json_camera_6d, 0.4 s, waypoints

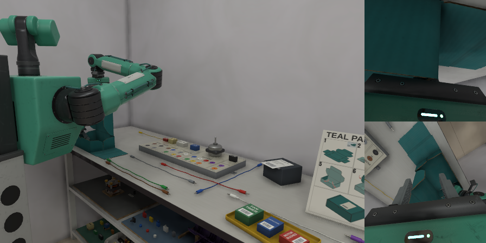R -453 -122 1461, 1 97 24, -95 8 -31, 58. L -622 111 1735, 41 72 55, -69 -15 71, 3. Base. Camera 1254, 1 -98 -19
{"right": {"position": [-0.453, -0.122, 1.461], "rotation": [0.318, 0.225, -0.921, -0.948, 0.084, -0.306], "gripper": 0.058}, "left": {"position": [-0.622, 0.111, 1.735], "rotation": [-0.596, 0.674, -0.436, -0.689, -0.151, 0.708], "gripper": 0.003}, "base": [0.000, 0.000, 0.000]}

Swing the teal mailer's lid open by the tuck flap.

{"right": {"position": [-0.454, -0.155, 1.535], "rotation": [0.556, 0.168, -0.814, -0.831, 0.097, -0.547], "gripper": 0.058}, "left": {"position": [-0.622, 0.117, 1.738], "rotation": [-0.593, 0.681, -0.430, -0.687, -0.150, 0.711], "gripper": 0.000}, "base": [0.000, 0.000, 0.000]}
